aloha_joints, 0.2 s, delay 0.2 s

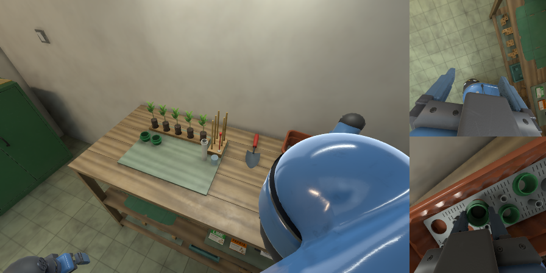R joints 83 45 65 -1 -96 2, 161 -862 106, 1 -26 -97, -100 -8 1, 45. L joints 1 0 121 0 -106 -1, 466 219 22, 26 0 -97, 0 -100 0, 94. Torso joints 606. Base. Camera 95 -51 737, 57 -46 -68, -62 -78 0
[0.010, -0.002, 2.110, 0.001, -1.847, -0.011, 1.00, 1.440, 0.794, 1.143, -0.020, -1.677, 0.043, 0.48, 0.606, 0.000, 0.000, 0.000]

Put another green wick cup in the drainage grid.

[0.010, -0.001, 2.110, 0.001, -1.847, -0.011, 1.00, 1.441, 0.781, 1.101, -0.014, -1.616, 0.045, 0.37, 0.606, 0.000, 0.000, 0.000]
